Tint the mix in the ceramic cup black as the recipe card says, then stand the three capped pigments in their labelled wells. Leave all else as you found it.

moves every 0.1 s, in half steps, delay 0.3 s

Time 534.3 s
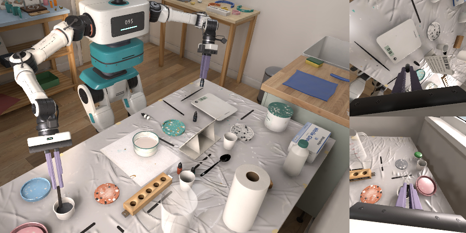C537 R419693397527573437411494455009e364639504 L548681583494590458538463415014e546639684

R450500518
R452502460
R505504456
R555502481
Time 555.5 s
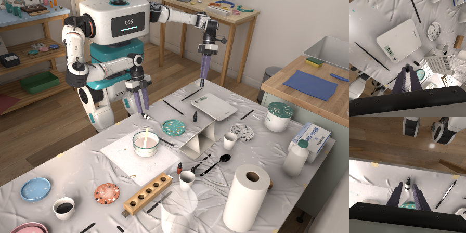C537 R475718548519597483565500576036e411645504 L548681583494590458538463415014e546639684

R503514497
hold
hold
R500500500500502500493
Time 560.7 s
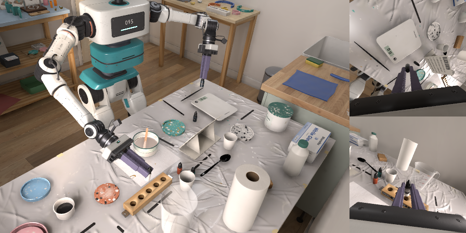C537 R492701428583532455459483411019e388640499 L548681583494590458538463415014e546639684

R499514497
hold
hold
hold
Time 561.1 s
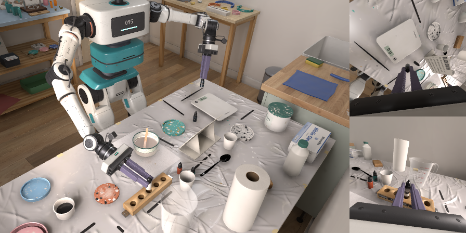C537 R493707424585526455453500412019e395646501 L548681583494590458538463415014e546639684

hold
hold
hold
R501502498
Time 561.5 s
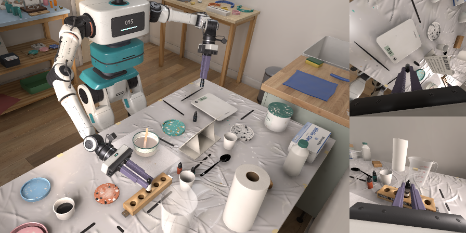C537 R493708424585526454453500412019e395646501 L548681583494590458538463415014e546639684

R501506498
R502510501501500498500
R500510500
R500512500
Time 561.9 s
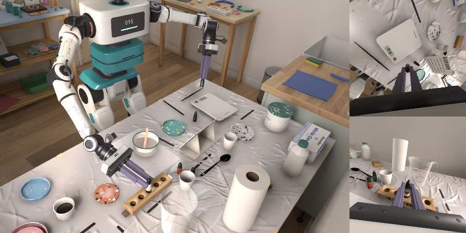C537 R493708424585526454453500412019e396647501 L548681583494590458538463415014e546639684

R502512501
R500512500
R500510500
R498512499
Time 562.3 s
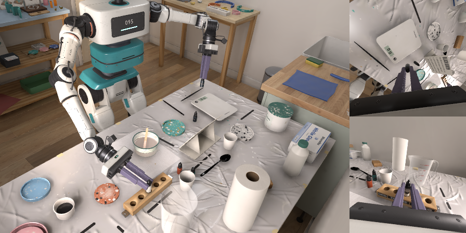C537 R493710424585526455453500412019e397649502 L548681583494590458538463415014e546639684

R500512500
R500512500
R501510498
R500506500
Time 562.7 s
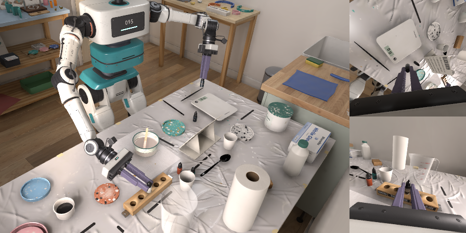C537 R493713424585526455453500412019e399651503 L548681583494590458538463415014e546639684

hold
hold
R500502500500500500514
R500502500500500500511
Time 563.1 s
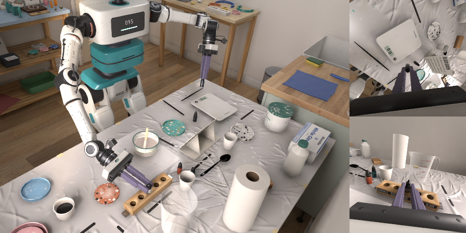C537 R493715424585525454453500412019e400652504 L548681583494590458538463415014e546639684

hold
hold
hold
hold
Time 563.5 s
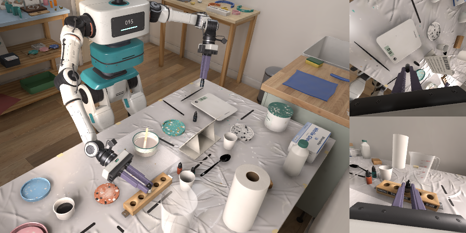C537 R493715424585525454453500412020e400652504 L548681583494590458538463415014e546639684

R500498500
R491494505
R478488510
R462478515
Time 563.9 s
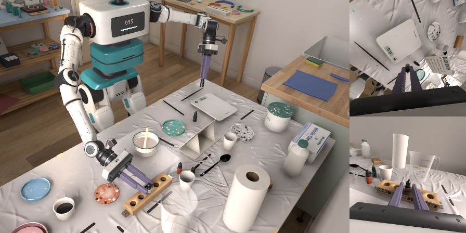C537 R493715424585525454453500412030e400652504 L548681583494590458538463415014e546639684

R454472523
R469478519
R490492508e488480497
Re516480494
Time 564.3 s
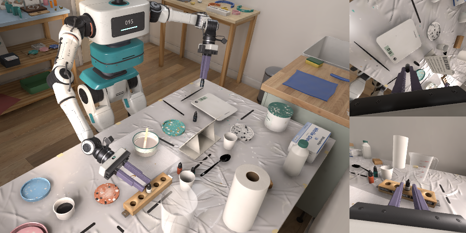C537 R487712427585526454452500412030e387647501 L548681583494590458538463415014e546639684

R502500501e518480495
R499498502499500502504e511484494
R497480512499496506500e488472492
R495460524499490511500
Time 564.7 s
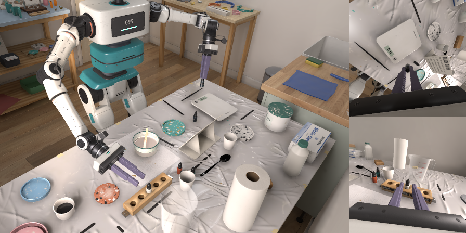C537 R484710429585525454453500412030e387643500 L548681583494590458538463415014e546639684

R503448550499484517500
R517448578498480523500
R528458597499478526500
R538468604500476524500
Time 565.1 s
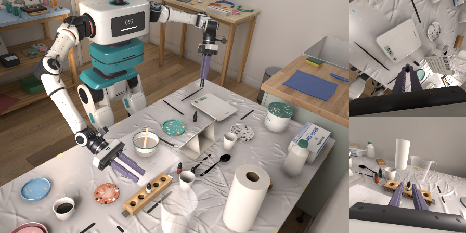C537 R484704433586530458457497410034e381633499 L548681583494590458538463415014e546639684

R543480606499476522500
R545488607499476522500
R547492608501474522500
R551494609499474522500e537476495
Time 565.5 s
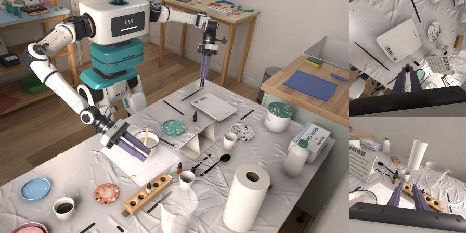C537 R490695453585545472474489404034e375624499 L548681583494590458538463415014e546639684

R549500609499472522500e535498496
R547504608501472521500
R550502605501472518500
R550504605501472516500
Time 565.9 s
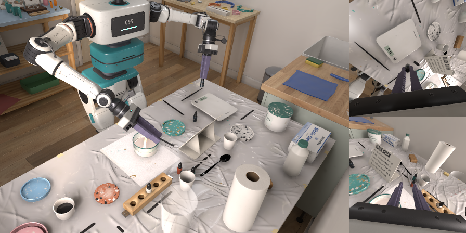C537 R501693477580559487494486401034e382620498 L548681583494590458538463415014e546639684

R551508603503472517500
R550510602501472516500
R550512601501472516500
R550514601502472514500e586508518
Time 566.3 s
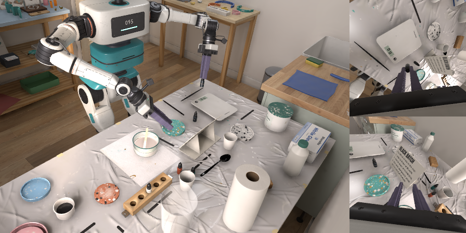C537 R512694500572570504518487402034e396619498 L548681583494591458538463415014e546639684

R551518599503472512500e584512524
R550520596505472513500
R546524585503474512500
R540524570503476508500
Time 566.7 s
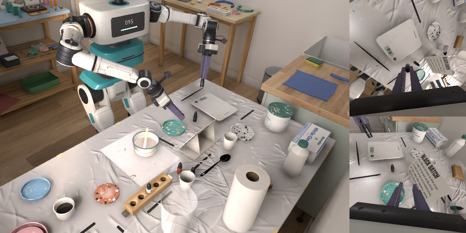C537 R523697523560578519540492409034e415620502 L548681583494591458538463415014e546639684

R530522549504482506500
R520520529503490503500
R511514514499496502500
R503504503500498500500
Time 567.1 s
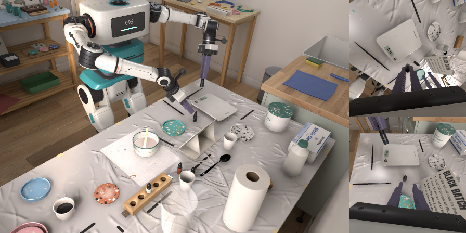C537 R533703540548581532557499418034e430628509 L548681583494590458538463415014e546639684

R501500498
hold
hold
hold
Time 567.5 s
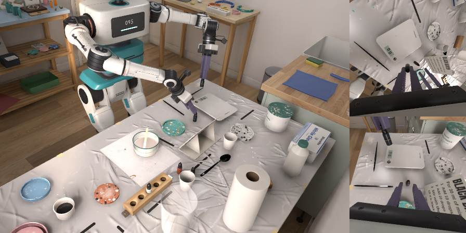C537 R535705543546582535560500420034e432629511 L548681583494590458538463415014e546639684

hold
R505506504
R512516508
R516526512
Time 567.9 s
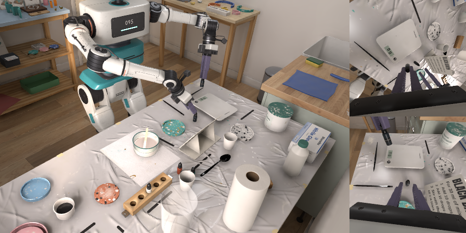C537 R535705543546582535560500420034e432630511 L548681583494590458538463415014e546639684

R518530513
R516528514
R513522510
R510516507
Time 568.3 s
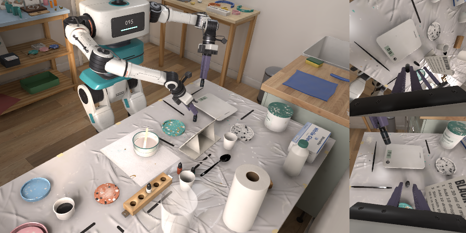C537 R538709545546582535560500420034e436633514 L548681583494590458538463415014e546639684

R506512505
hold
R500502500
R501500498500500500493
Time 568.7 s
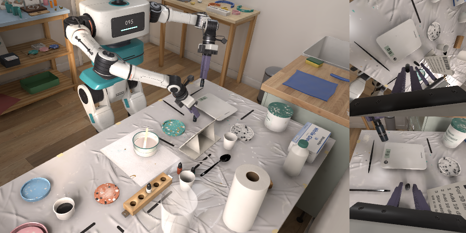C537 R540713547546582535560500420034e438636516 L548681583494590458538463415014e546639684

hold
hold
R500500500500500500493
hold
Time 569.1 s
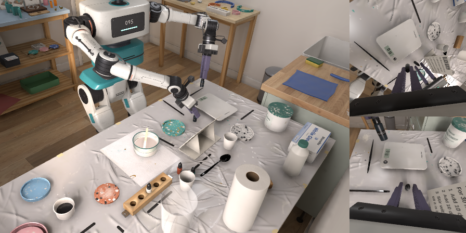C537 R541714547546582535560500420034e439636516 L548681583494590458538463415014e546639684

R500500500500500500493
hold
R500500500500500500494
hold
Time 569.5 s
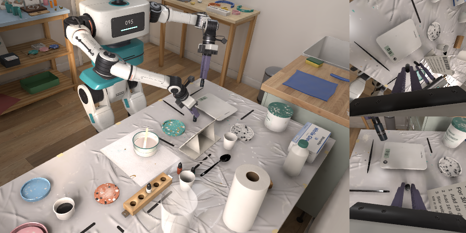C537 R541714547546582535560500420015e439636516 L548681583494590458538463415014e546639684

hold
hold
R500500500500500500495
hold
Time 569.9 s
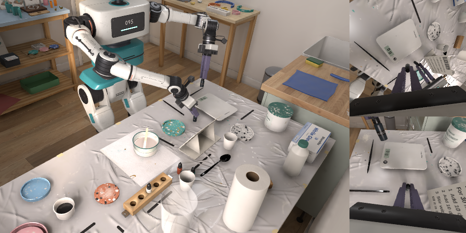C537 R541714547546582535560500420014e439636516 L548681583494590458538463415014e546639684

hold
R500478500
R500454500
R500430500
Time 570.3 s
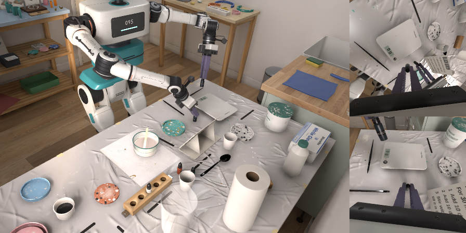C537 R541714547546582535560500420014e439636516 L548681583494590458538463415014e546639684

R500418500
R499420502
R499432502
R500452500e498466499
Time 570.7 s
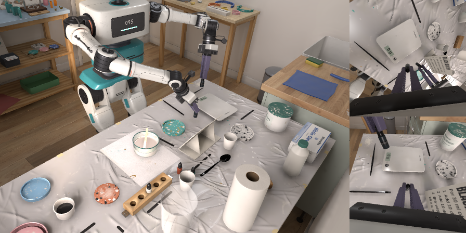C537 R541702547546582535560500420014e437628514 L548681583494590458538463415014e546639684

R500470500500500500500e502476501
R500484500
hold
R500500500
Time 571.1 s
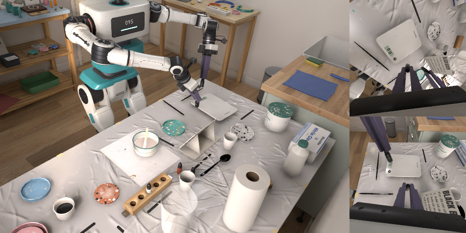C537 R541689547546582535560500420014e436621514 L548681583494590458538463415014e546639684

hold
hold
hold
B500500498
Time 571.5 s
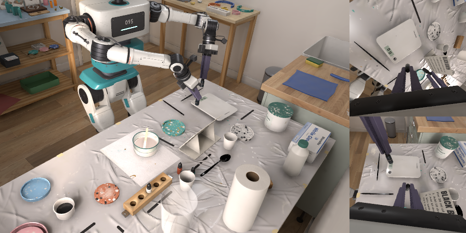C537 R541688547546582535560500420014e436620514 L548681583494590458538463415014e546639684

B500500492
B500500484
B501500474
B501500466
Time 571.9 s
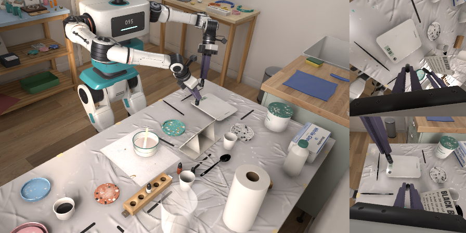C537 R540688546546582534560500420014e435620513 L548681582494590458538463415014e547639683

R499500497 L499500497 B501500458
B501500451
B501500444
B502500438
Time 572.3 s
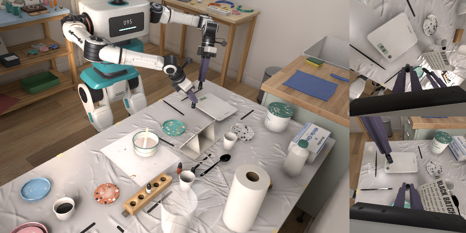C537 R533688536549582530552500415014e424620512 L543681571490590459530463412014e552639669

B502500433
R498500499 L499500497 B502500428
B501500425
B501500422
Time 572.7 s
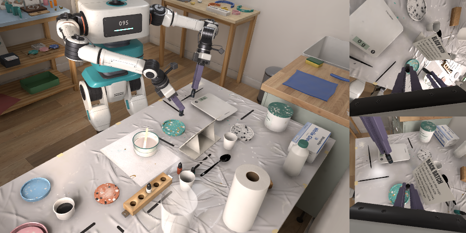C537 R515688517554582521536500407014e402620514 L532681550483591461514463408014e558639643

B502500420
B502500420
B502499421
B502499422
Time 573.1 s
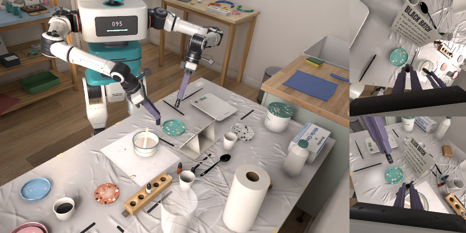C537 R487688498557582508513500401014e376620521 L511681525474591466492463407014e558639610

B502500423
B502500426
B502500431
B501500437
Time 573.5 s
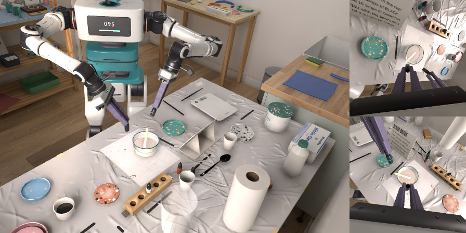C537 R453688485557582494489500401014e352620535 L483681506467591474470463412014e550639577

B501500442
B501500448
L502500501 B501500456
R503500499 B501500464
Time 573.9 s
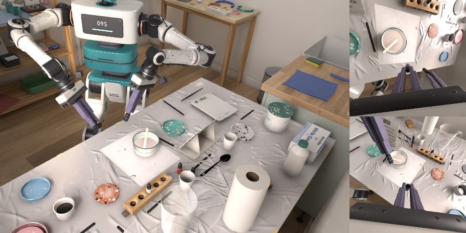C537 R424688481555582482468500405014e335620550 L457681496462591481452463420014e538639551

B501500471
B500500479
B500500489
R502500501 L504498502 B503500497
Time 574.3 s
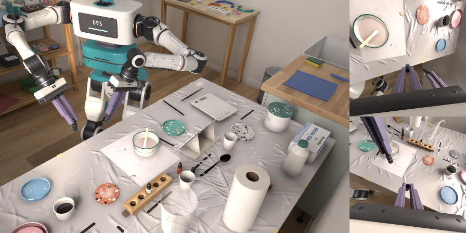C537 R405688482552582475456500410014e327620561 L441681492460591486442463427014e529639538

B513500500
L501502498 B528500500
B543500500
B551500500
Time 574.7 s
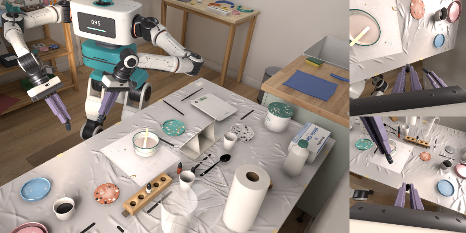C537 R401688482551582473454500411014e326620560 L437681491459590487440463429014e527639534

B551500499
B545500499
B533500500
R502498501 B517500500
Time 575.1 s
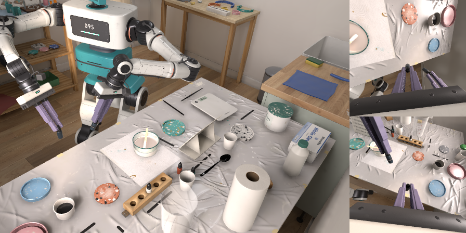C537 R395688463551582474454500411014e319620541 L431681472459591487440463429014e520639515

B504500503
B501500513
B504500525
R501502498 B508500537
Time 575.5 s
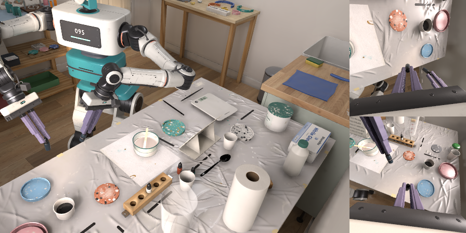C537 R391688451551582474454501411014e316620531 L426682460459591488440464429014e517639506

L503502499 B511501548
B514501557
R503500499 B515501564
B516501570
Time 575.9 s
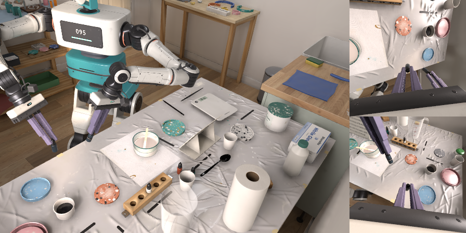C537 R403688448553582478462500408014e323620519 L438681460461591484447463424014e526639515

R502500501 B517501573
L502500501 B517501575
B517501574
B516501572
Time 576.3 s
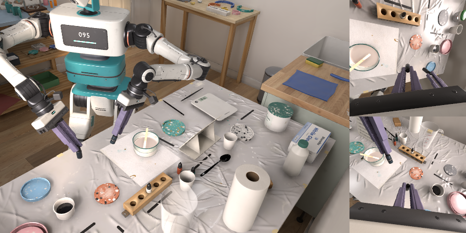C537 R432688443557582490482500402014e340620494 L463681462465590476463463415014e538639534

B515501567
B514501560
B512500551
L498500499 B509500541
